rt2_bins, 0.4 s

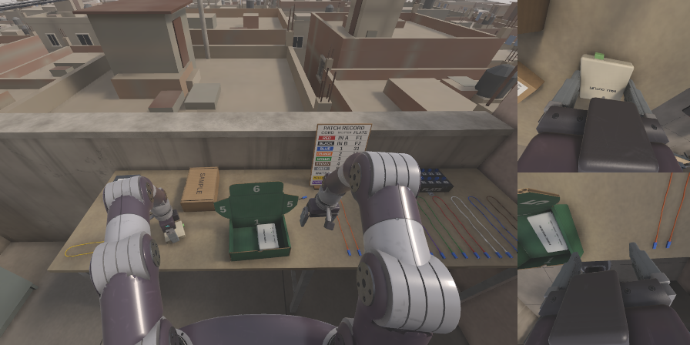R 473 -218 152, 7 7 -100, 9 -99 -6, 90. L 517 363 19, 0 -1 -100, -90 -43 1, 79. Base. Camera 26 0 838, 72 -1 -69, -1 -100 0

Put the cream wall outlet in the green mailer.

0 128 128 128 128 128 128 12 127 127 168 128 128 150 55 128 128 128
